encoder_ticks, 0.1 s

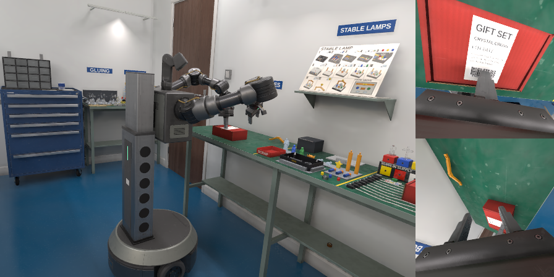R joints 131 57 -111 124 -51 4 63, 535 -247 178, 51 43 -74, -81 -3 -58, 60. L joints 118 4 -112 89 -61 29 1, 534 10 77, 0 -14 -99, 4 -99 14, 0. Torso joints 550. Base. Camera -676 -1403 418, 58 78 -23, 81 -58 7
3534,2695,779,3459,1465,2097,2768,60,3395,2095,768,3064,1355,2375,2062,0,550,0,0,2048

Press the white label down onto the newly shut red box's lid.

3535,2691,779,3454,1461,2103,2769,60,3401,2094,768,3059,1349,2384,2057,0,550,0,0,2048
